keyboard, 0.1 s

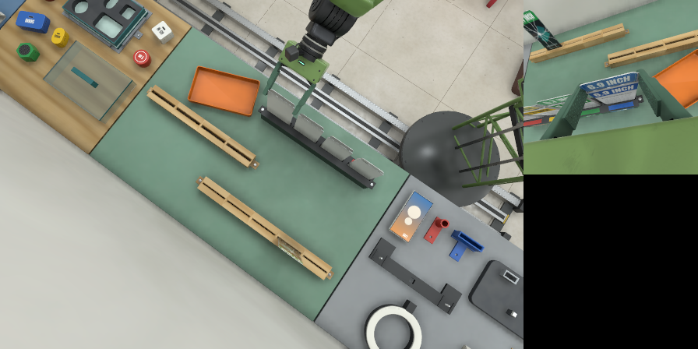R 52 756 299, -46 61 -65, -81 0 58, 84. Base. Camera 1722, 0 99 13, 100 0 0

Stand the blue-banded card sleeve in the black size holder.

> f5 x6
